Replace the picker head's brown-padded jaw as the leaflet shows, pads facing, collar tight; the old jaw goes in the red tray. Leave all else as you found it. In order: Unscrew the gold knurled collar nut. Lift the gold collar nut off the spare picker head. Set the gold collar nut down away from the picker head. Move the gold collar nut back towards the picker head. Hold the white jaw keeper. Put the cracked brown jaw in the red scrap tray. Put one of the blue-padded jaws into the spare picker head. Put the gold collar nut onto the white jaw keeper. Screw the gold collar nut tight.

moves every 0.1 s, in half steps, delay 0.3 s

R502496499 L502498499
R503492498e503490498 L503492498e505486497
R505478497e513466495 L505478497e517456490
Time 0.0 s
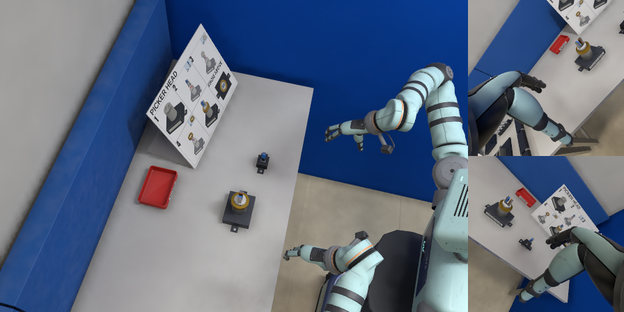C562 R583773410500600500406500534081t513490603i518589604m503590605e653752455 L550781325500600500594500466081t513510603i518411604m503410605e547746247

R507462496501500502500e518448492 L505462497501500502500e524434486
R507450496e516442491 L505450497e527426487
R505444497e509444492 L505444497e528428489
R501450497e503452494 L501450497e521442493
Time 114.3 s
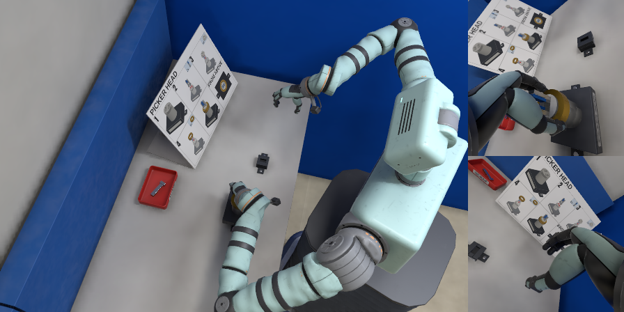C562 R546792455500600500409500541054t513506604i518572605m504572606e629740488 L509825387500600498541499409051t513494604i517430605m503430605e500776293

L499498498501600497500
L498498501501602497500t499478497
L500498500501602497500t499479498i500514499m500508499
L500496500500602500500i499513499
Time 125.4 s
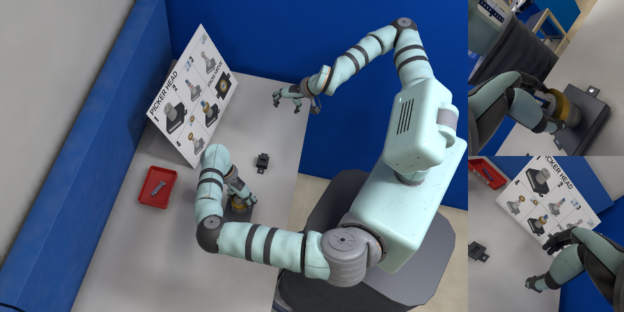C562 R546792455500600500409500541054t513506604i518572605m504572606e629740488 L508825387500600500418500557050t513492605i518429605m503429605e491755334

L504494501501610502500t498478497
L504494501501608502500t498479497i499513499m500508499
L504494501500608500500
L504496501500610500500t499477496i499516498m500510498
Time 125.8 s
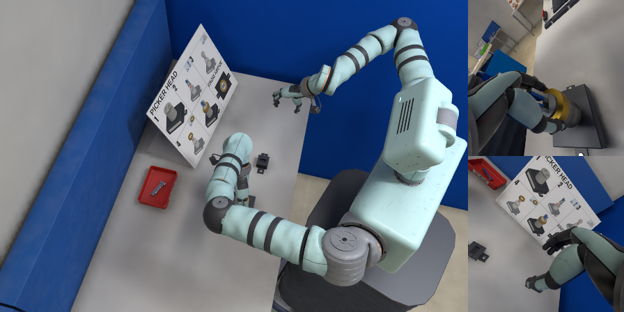C562 R546792455500600500409500541054t513506604i518572605m504572606e629740488 L508825387500600500485500599051t513492605i518429605m504428605e495753345

L504494499501604502500t499474495i499518498
L504494499501584502500m501511498
L504494499500560500500t500473495
L503494497500530500500t500474495
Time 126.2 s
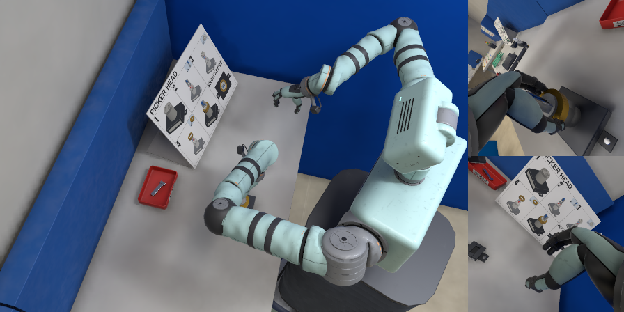C562 R546792455500600500409500541054t513506604i518572605m504572606e629740488 L508825387501600500554500584051t512492605i518429606m503428606e495756345

hold
L504494499500502500500
Lt500475496i499516498m500510499
L503494497t500476496m500510498
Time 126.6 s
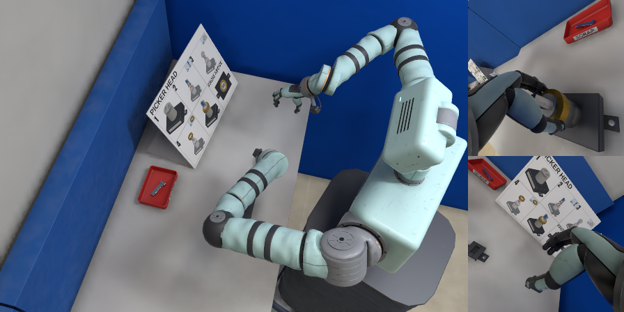C562 R546792455500600500409500542054t513506604i518572605m504572606e629740488 L509825387500600500586500551051t512492605i518429606m504428605e494761339

Lt500484498i499510499m500506499
Lt500496500i500502500m500502500
Lt500501500i500499500m500499500
Lt500501500i500499500m500499500
Lt500502500i500498500m500498500
Lt500502500i500498500m500498500
Lt500507500i499495500m500494500
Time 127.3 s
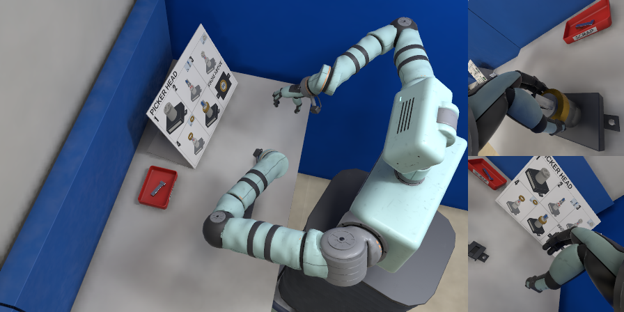C562 R546792455500600500409500541054t513506604i518572605m504572606e629740488 L509825387500600500586500551053t512493605i519428606m504427606e494761338

Lt500505500i499495500m500496500
Lt500503500i499497500m500498500
Li500501500
hold
Li500501500
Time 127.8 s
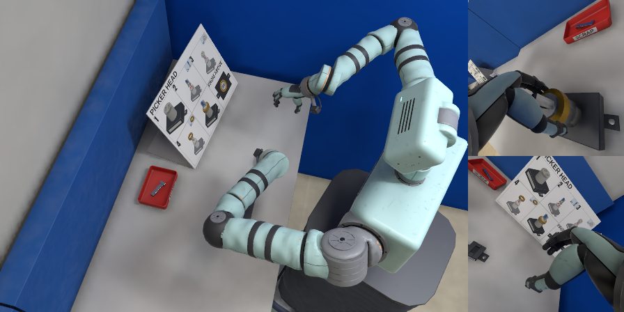C562 R546792455500600500409500541054t513506604i518572605m504572606e629740488 L509825387500600500586500551065t512499605i518422606m503422606e494761338

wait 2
L501498497500492500500
L501498497500470500500
L499498498500444500500
L500498500500418500500
L502496499500402500500
L499494498500394500500
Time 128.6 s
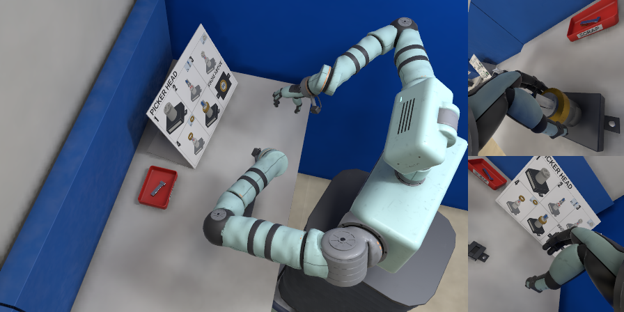C562 R546792455500600500409500541054t513506604i518572605m504572606e629740488 L509825387500600500580500560064t512499605i518423606m503422606e494759341

L499496498500392500500
L499496498502392499500
L501496496502394499500
L501498496500394500500
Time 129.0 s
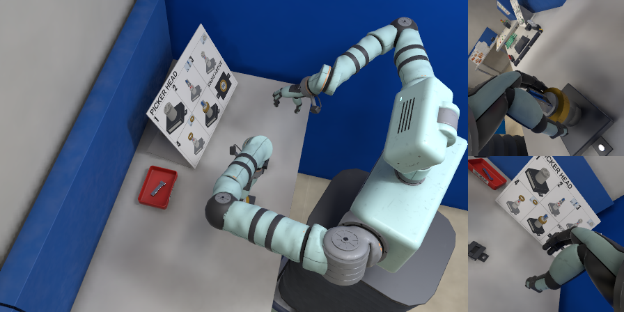C562 R546792455500600500409500541054t513506604i518572605m504572606e629740488 L509825387500600500533500594064t512499605i518423606m503422606e496752348

L501498496500394500500
L501498496502394499500
L499498496502394499500
L501498496502394499500
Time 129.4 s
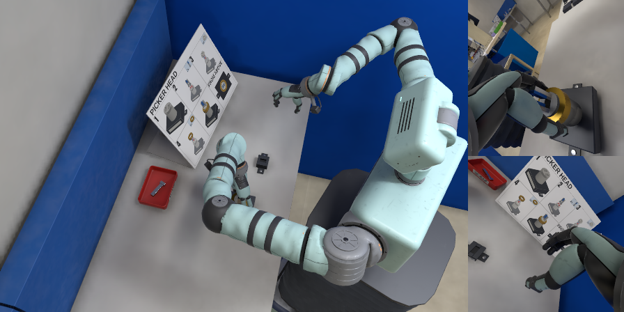C562 R546792455500600500409500541054t513506604i518572605m504572606e629740488 L509825387499600500444500583064t512499605i518423606m503422606e493751344

L501498496502392499500
L501498496502392499500
L501498496502394499500e494490413
L501498496502394499500
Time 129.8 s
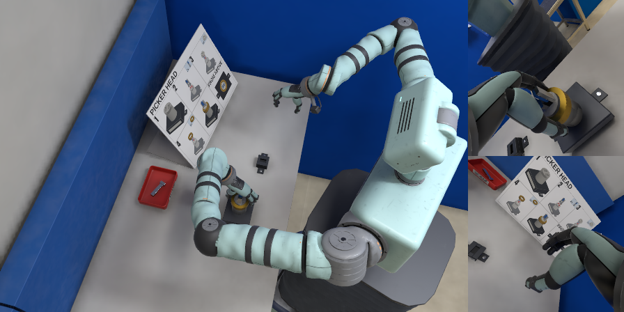C562 R546792455500600500409500541054t513506604i518572605m504572606e629740488 L509825387499600499401499517064t512499605i518423606m503422606e489753328

L501498497503398501500
L501496497503410501500
L503496497503424501500
L508496497502430499500e504506471
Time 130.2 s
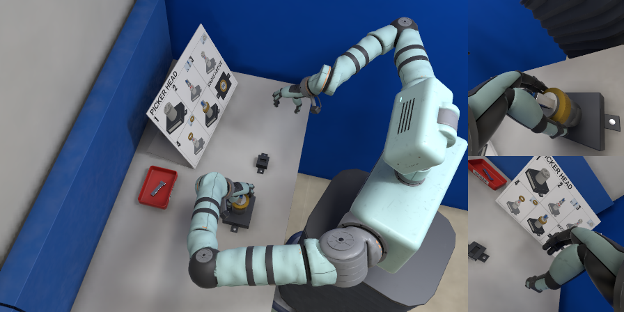C562 R546792455500600500409500541054t513506604i518572605m504572606e629740488 L509825387500600498421499439064t512499605i518423606m503422606e487750310

L510496498502422499500e522572448
L504498499503412501500e532598448
L497496497501402504500
L499496498501396502500
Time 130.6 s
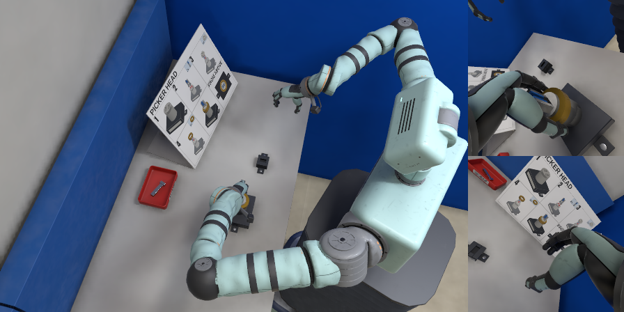C562 R546792455500600500409500541054t513506604i518572605m504572606e629740488 L509825387500600499470499404064t512499605i518423606m503422606e487746303

L500496500501392502500
L500496500501390504500
L502498499499390504500
L504498499499394503500
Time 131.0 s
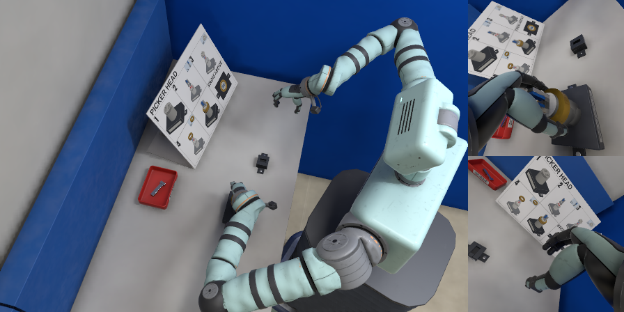C562 R546792455500600500409500541054t513506604i518572605m504572606e629740488 L509825387501600499531498405064t512499605i518423606m503422606e494766297

L504496499497410503500
L504496499497430503500e605596556
L503498497497458503500
hold
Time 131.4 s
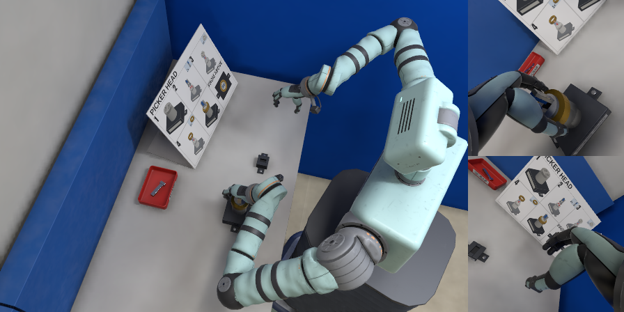C562 R546792455500600500409500541054t513506604i518572605m504572606e629740488 L509825387502600501595499467064t512499605i518423606m503422606e506787308

hold
hold
L501498497500500500500
L501498497
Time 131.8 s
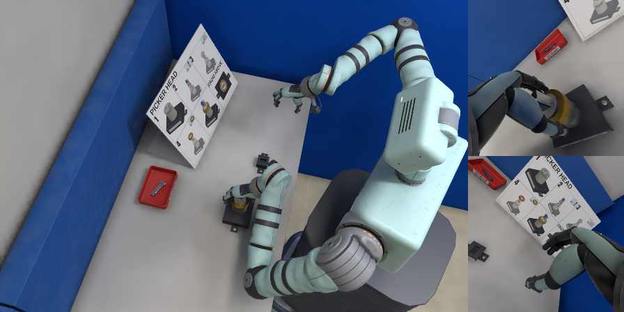C562 R546792455500600500409500541054t513506604i518572605m504572606e629740488 L509825387501600500600499501064t512499605i518423606m503422606e521801316

Lt501497500i500503500m500504500e506504500
L501498497t501491500i500509500m500509500
Lt501493500i500504500m500502499e509504501
Lt500501500i500499500m500501500
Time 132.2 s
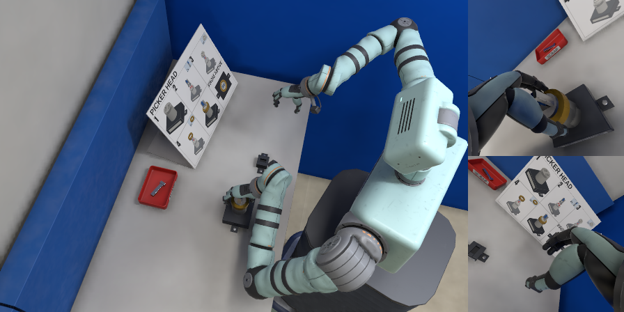C562 R546792455500600500409500541054t513506604i518572605m504572606e629740488 L509825387500600500600500501064t512499605i518423606m503422606e521801316

L502498499t500495500i500503500m500503499
Lt501478498i500515499m500510499
Lt503461491i499526496m500515497
Lt503458487i499528494m500516496
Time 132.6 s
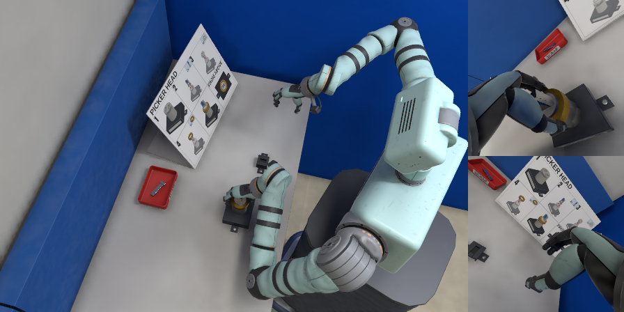C562 R546792455500600500409500541054t513506604i518572605m504572606e629740488 L509825387500600500600500501055t513494605i518427606m503426605e523802316

Lt503457486i499529493m501517496
Lt503458486m501517496
Lt503461488i499526494m501516496
Lt502468492i499522496m501513498
Lt501476496i499516498m500510499
Lt500484498i500511499m500507499
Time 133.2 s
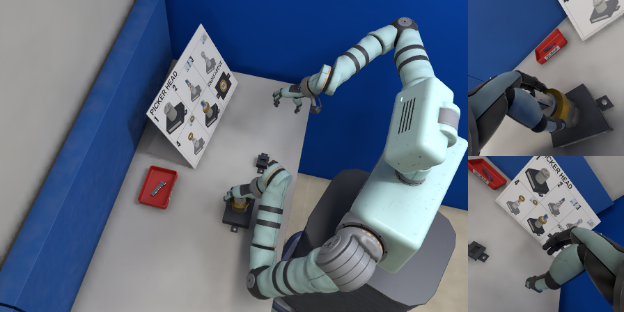C562 R546792455500600500409500541054t513506604i518572605m504572606e629740488 L509825387500600500600500501050t513492605i518429605m503429605e523802316

L501496497500510500500t500489499i500507499m500506499
L501496497500532500500t499492500i500505500m501505500e447464472
L501496497500558500500
L501496497500584500500t500485499i499510500m501507499
L501498497501602497500t501473495i499517498m500511498
L499498498501608497500t503460488i499526494m500515496
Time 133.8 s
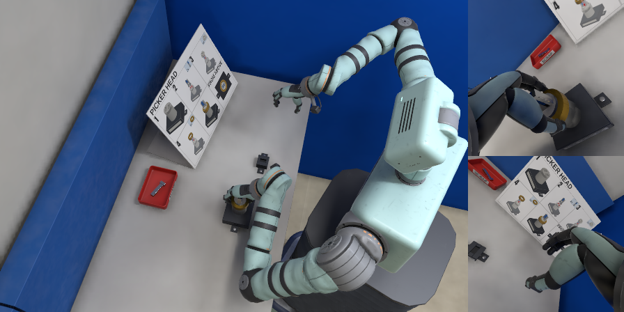C562 R546792455500600500409500541054t513506604i518572605m504572606e629740488 L509825387500600500599500484052t513493605i518428605m503429605e518798313

L501496497501610497500t504456486i499528494m501516496
L501496497501608497500t503458487i499526494
L499496498501606497500t502463489i500524495m501514497
L499496498501602497500t501469493i500519497m501512498
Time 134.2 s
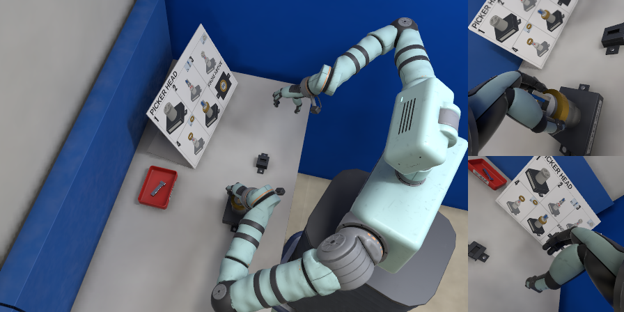C562 R546792455500600500409500541054t513506604i518572605m504572606e629740488 L509826387500600499561499421050t513492605i518430605m503430605e500778300

L499496498501596497500t500478497i500514499m501509499
L497496499499590498500t500485498i499509499m501507499
L496496499500586500500t501489499i499506499m500505499
L498496501500590500500t500491500i499505500
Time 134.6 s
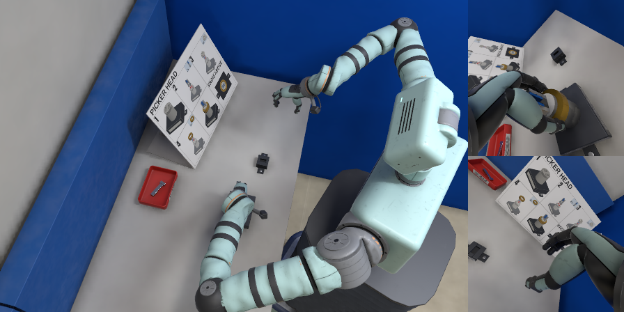C562 R546792455500600500409500542054t513506604i518572605m504572606e629740488 L509826387500600499487499401050t512492605i518430605m503429605e491758296

L500496500499600498500t497490500i499507500
L501496502499606498500t497484498i500511499m501507499
L501496502499608498500t498474495i500517498m501510498
L501496502499608498500t500461489i499526495m501515497
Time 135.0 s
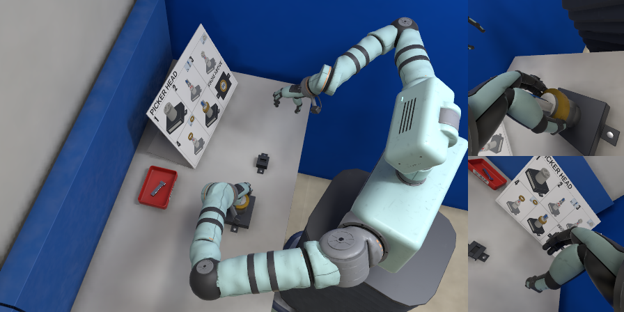C562 R546792455500600500409500541054t513506604i518572605m504572606e629740488 L509826387499600499427499431052t515493605i518429605m503429605e488751305

L501496502500610500500t501460489i499527495m500516497e509498597
L503494503500610500500t500463490i499525495m500515497
L503494503498608501500t500468492i499522496m500514497
L503494503499608503500t499474495i499517498m501511498
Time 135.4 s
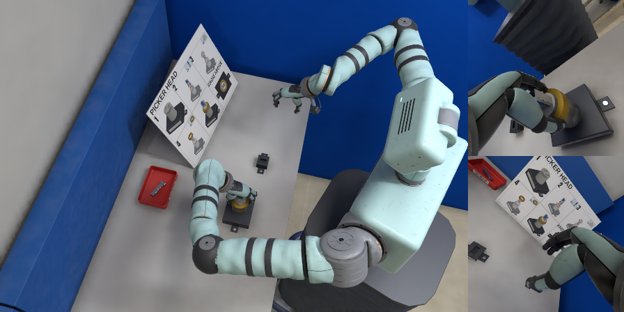C562 R546792455500600500409500541054t513506604i518572605m504572606e629740488 L509826387501600500400500505050t514492604i518429605m504429605e489755321

L503494503501610502500t498481497i499513499m501509499
L503494501500610500500t497486498i499509499m501507499
L504496501500608500500t497489499i499508499m500506499e517488543
L504496501501608502500t497490499i499507499
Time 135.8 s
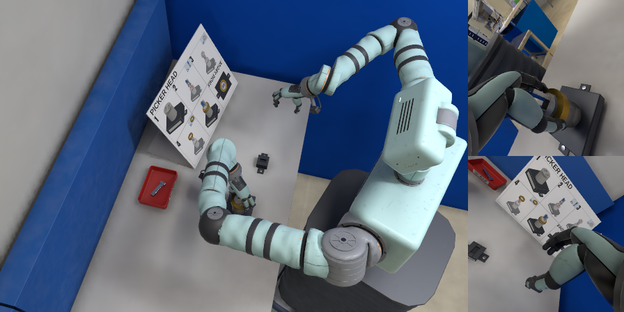C562 R546792455500600500409500541054t513506604i518572605m504572606e629740488 L508826387500600500436500577050t514492605i519429605m504429605e492754339

L504494501501610502500t498488499i499508500
L504494501501610502500t499481498i499512499m500509499
L504496501501608502500t500472495i499518498m500512498
L504494501500598500500t501469494i499520497m501513498
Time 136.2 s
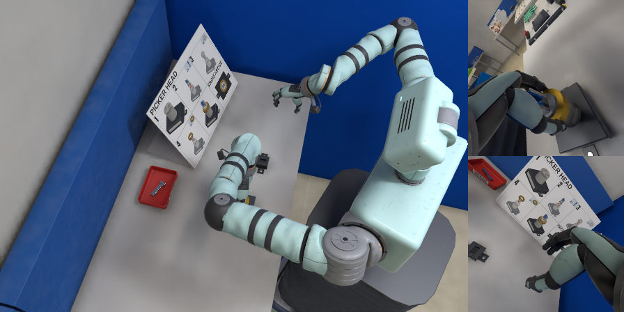C562 R546792455500600500409500541054t513506604i518572605m504572606e629740488 L508826387501600500512499599052t513493604i518429605m504429605e495753347

L504494499500578500500i499521497
L504494499501550502500t500471494i499520497
L504494499501524502500t500472495i499518498
Lt500475496i499516498m500511498
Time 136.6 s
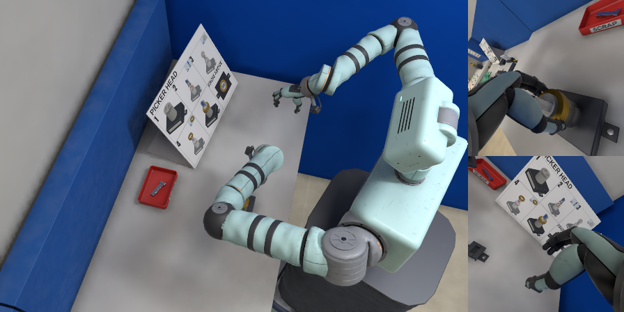C562 R546792455500600500409500541054t513506604i518572605m504572606e629740488 L509826387501600500577499564050t513492605i518429605m504429606e495757343

Lt500477496i499514498m500510498
Lt500479497i499513499m500509498
Lt500489499i499507499m500505499
Lt500499500i500501500m501500500
Lt500501500i500499500m500499500
